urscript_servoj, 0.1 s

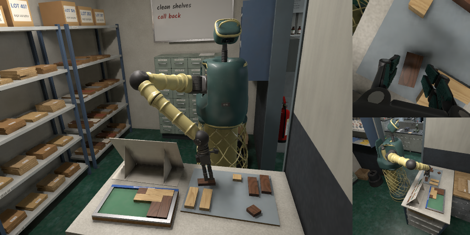R joints 112 38 43 115 99 45 -30, 643 -139 70, -2 16 -99, 100 9 -1, 64. Torso joints 756. Base. Camera 1777 -174 860, -93 -10 -36, -9 99 -5
servoj([1.9468, 0.6612, 0.7482, 2.0070, 1.7277, 0.7877, -0.5287])
rq_move(108)
set_torso([0.756])
set_base([0.000, 0.000, 0.0000])

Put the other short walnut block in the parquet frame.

servoj([1.9435, 0.6607, 0.7469, 2.0049, 1.7254, 0.7853, -0.5290])
set_base([0.000, 0.000, -0.0006])
